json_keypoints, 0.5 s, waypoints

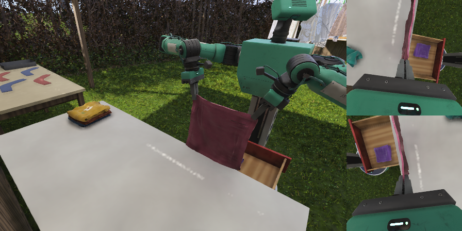R 570 -176 1134, 0 22 -98, 100 -1 0, 3. L 576 95 1141, 1 -41 -91, -100 0 0, 3. Base. Camera 1222 220 1461, -68 -54 -49, -64 77 3
{"right": {"points": [570.2, -201.8, 1251.0, 558.9, -175.6, 1133.9, 581.9, -175.9, 1133.9]}, "left": {"points": [575.0, 144.2, 1249.9, 564.3, 94.7, 1140.5, 586.9, 94.8, 1140.6]}, "base": [0.0, 0.0, 0.000]}

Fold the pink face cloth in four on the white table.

{"right": {"points": [570.2, -201.8, 1251.1, 560.4, -175.7, 1134.0, 580.4, -175.9, 1134.0]}, "left": {"points": [575.0, 144.2, 1250.0, 564.6, 94.8, 1140.6, 586.5, 94.9, 1140.7]}, "base": [0.1, -0.2, 0.000]}
